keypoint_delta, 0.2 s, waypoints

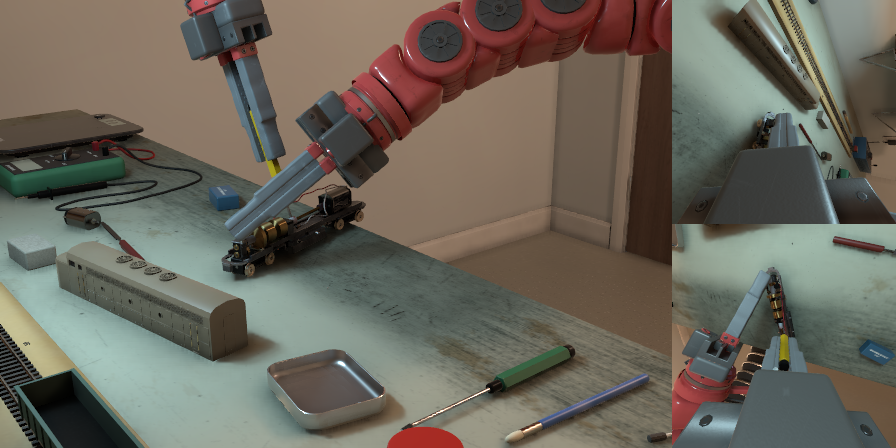R -71 191 795, 27 95 -15, -57 28 77, 10. L -91 240 711, -78 57 -27, -61 -78 11, 0. Camera 1140, -1 32 95, 100 3 0

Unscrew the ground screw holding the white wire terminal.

R499502499495503508506497493 L500501500500501500500501500
